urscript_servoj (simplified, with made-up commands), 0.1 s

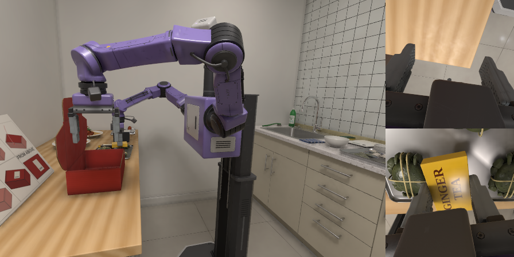R joints 141 59 27 108 -47 -81 48, 475 -348 70, 0 0 -100, 11 -99 0, 54. L joints 157 41 28 98 -14 -95 -35, 490 279 244, 0 -9 -100, -100 -1 0, 94. Torso joints 707. Base. Camera 387 890 379, -28 -94 -18, -96 28 3
right: servoj([2.4664, 1.0269, 0.4694, 1.8792, -0.8276, -1.4174, 0.8352])
right: rq_move(109)
left: servoj([2.7403, 0.7232, 0.4956, 1.7065, -0.2388, -1.6599, -0.6136])
left: rq_move(0)
set_torso([0.707])
set_base([0.000, 0.000, 0.0000])

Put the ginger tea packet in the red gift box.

right: servoj([2.4466, 0.9293, 0.5675, 1.8833, -0.7371, -1.4681, 0.7034])
right: rq_move(117)
left: servoj([2.7391, 0.7227, 0.4961, 1.7033, -0.2377, -1.6612, -0.6147])
set_base([0.000, 0.000, -0.0003])
